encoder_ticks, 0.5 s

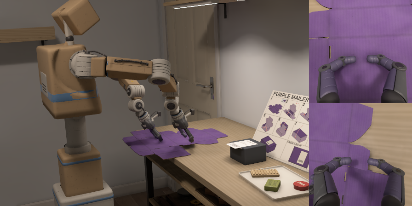R joints 84 22 -117 82 -37 -18 -123, 518 -165 879, 42 19 -89, 4 -98 -19, 36, tips 0 -29 130, 0 24 130. L joints 76 -8 -119 73 -54 -36 -103, 444 29 839, 50 -3 -86, -6 -100 1, 23, tips 0 22 125, 0 -17 126. Torso joints 586. Base. Camera -341 -1933 1458, 36 91 -19, 93 -37 -6
3003,2303,712,2976,1632,1848,643,36,0,-29,130,0,24,130,2909,1961,698,2884,1437,1634,881,23,0,22,125,0,-17,126,586,0,0,2048

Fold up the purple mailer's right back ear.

2968,2264,711,2928,1657,1846,632,40,0,-28,130,0,27,130,2899,1960,686,2872,1448,1635,871,33,0,25,129,0,-24,130,585,0,0,2048
